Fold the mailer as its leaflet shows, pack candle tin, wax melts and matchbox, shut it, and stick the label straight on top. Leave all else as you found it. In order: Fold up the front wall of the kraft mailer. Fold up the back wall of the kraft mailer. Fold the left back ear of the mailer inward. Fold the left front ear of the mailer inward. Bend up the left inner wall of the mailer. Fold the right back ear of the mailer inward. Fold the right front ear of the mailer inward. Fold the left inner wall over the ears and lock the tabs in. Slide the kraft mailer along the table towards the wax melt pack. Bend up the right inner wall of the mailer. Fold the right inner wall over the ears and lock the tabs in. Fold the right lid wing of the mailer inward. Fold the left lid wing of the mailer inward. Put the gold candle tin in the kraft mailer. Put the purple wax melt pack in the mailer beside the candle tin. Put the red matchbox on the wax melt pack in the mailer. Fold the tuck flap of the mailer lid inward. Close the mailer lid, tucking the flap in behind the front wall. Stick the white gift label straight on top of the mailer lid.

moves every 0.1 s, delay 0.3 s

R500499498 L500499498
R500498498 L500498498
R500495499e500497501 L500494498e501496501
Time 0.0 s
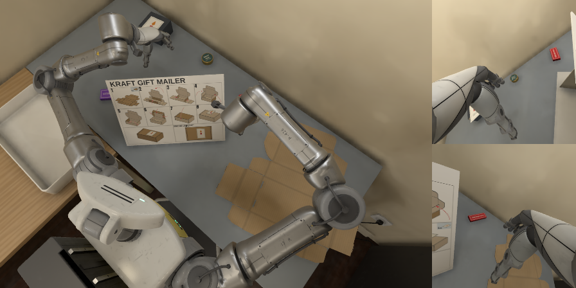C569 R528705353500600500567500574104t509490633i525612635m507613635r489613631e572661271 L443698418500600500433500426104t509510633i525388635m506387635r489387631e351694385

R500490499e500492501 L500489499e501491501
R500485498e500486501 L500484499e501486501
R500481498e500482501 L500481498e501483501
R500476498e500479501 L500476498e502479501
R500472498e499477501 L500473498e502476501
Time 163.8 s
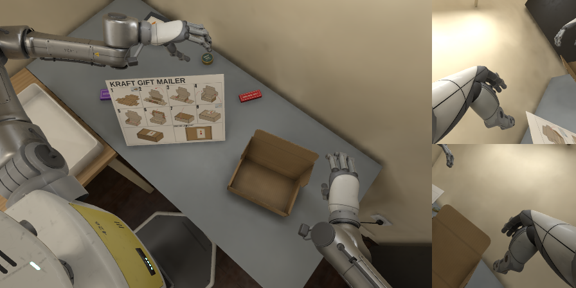C569 R576676296514582556519443580069t512508634i525593636m506594635r489594631e569584189 L484661390557582506419557492069t512492634i525406635m506406636r488406631e350624365

B502507496
hold
hold
hold
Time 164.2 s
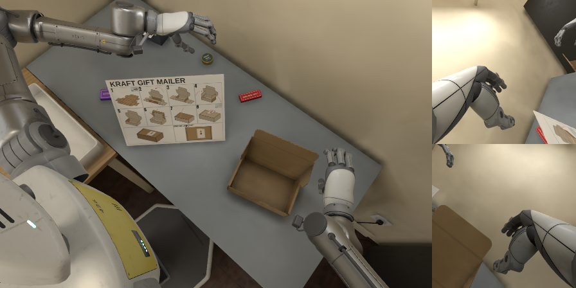C569 R575676299516582555523443579069t512508634i525593636m506594635r489594631e562584192 L487661396557582503418557495069t512492634i525406635m506406636r488406631e352624379

hold
hold
hold
hold
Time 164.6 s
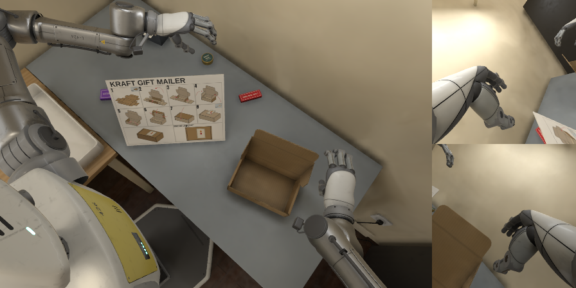C569 R575676298516582555523443579069t512508634i525593636m506594635r489594631e562584193 L487661395557582504418557495069t512492634i525406635m506406636r488406631e352624379

hold
L498520515499495506500t500502500i500498500m500498500r500498500
L498542533497490512500t499505500i500495500m500495500r500495500
L498553543496487515500
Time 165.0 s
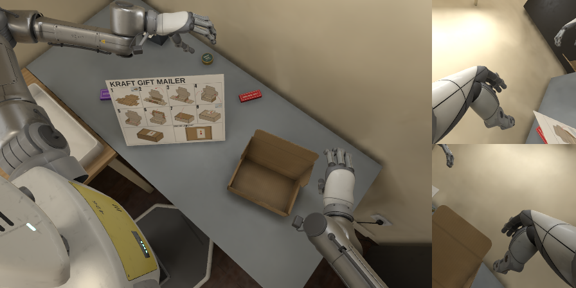C569 R575676299516582555523443579069t512508634i525593636m506594635r489594631e562584193 L487661396557582504418557495069t512492634i525406635m506406636r488406631e352624379

L497554543497487515500
L496553542497486516500
L497552541497487515500
L498551543497488514500
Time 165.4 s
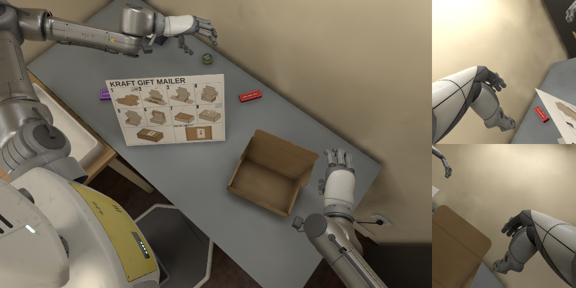C569 R575676299516582555523443579069t512508634i525593636m506594635r489594631e562584193 L486675407546589506413546483077t511496634i525402636m506402636r488402631e357624382

L499551544498488514500
L499549545498490512500
L498546543498491510500
L494543537498492509500
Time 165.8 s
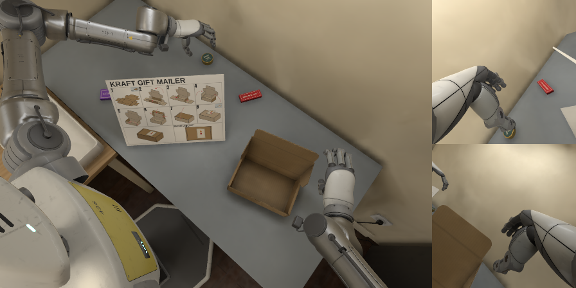C569 R575676299516582555523443579069t512508634i525593636m506594635r489594631e562584193 L484701428523597506410524464079t511496634i525402636m506402636r488401631e368629387

L492541530497492508500
L501535531497493507500
L512531533498493506500
L516528526499495504500
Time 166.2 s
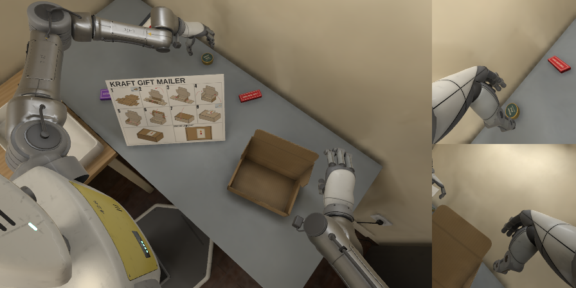C569 R575676299516582555523443579069t512508634i525593636m506594635r489594631e562584193 L482720444508600503413509452079t511496634i525402636m506402636r488401631e382637391

L510528514500497503500
L503518505
hold
L499499499
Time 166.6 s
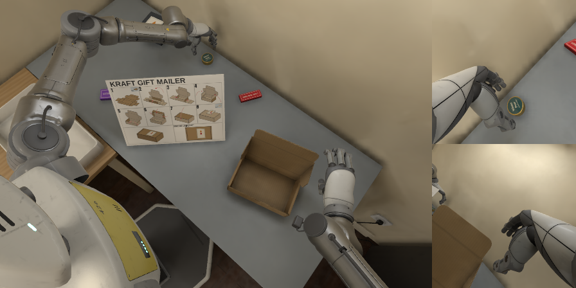C569 R575676299516582555523443579069t512508634i525593636m506594635r489594631e562584193 L485734456501600499416500445079t511497634i525402636m506402636r488401631e399645392

hold
L500500498500500500500
L500499499
hold
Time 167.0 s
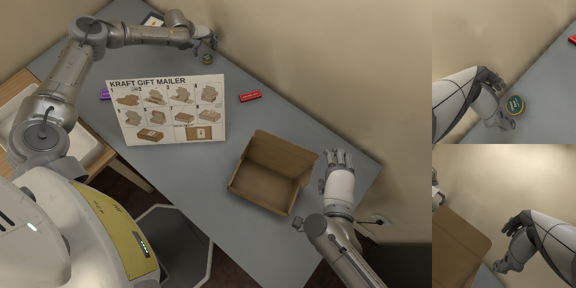C569 R575676299516582555523443579069t512508634i525593636m506594635r489594631e562584193 L486737457500600500417500445079t511497634i525402636m506402636r488401631e403648391

hold
hold
hold
hold
hold
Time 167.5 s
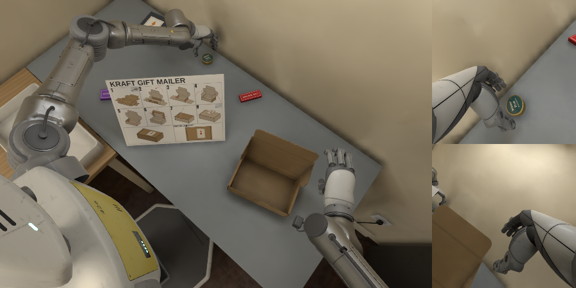C569 R575676299516582555523443579069t512508634i525593636m506594635r489594631e562584193 L486737457500600500417500445079t511497634i525402636m506402636r488401631e404648391

L500498499
hold
hold
hold
L502511499
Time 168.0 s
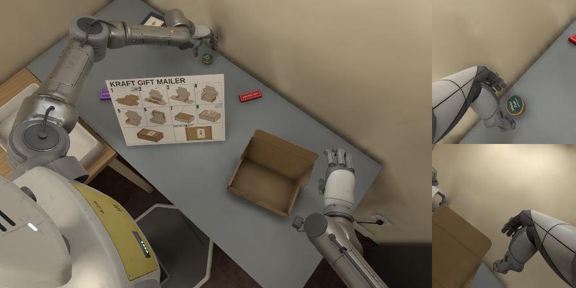C569 R575676299516582555523443579069t512508634i525593636m506594635r489594631e562584193 L486737457500600500417500445079t511497634i525402636m506402636r488401631e404648391

L504522501
L504527500
L502522500e520516494
L500519498
L500516498
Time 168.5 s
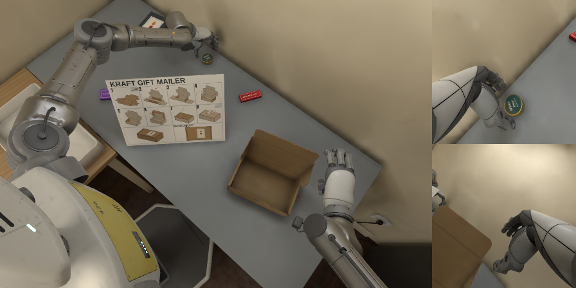C569 R575676299516582555523443579069t512508634i525593636m506594635r489594631e562584193 L486740457500600500416500445079t511497634i525402636m506402636r488401631e407652390

L499511498
hold
L499499498
Lt500499500i500501500m500502500r500502500
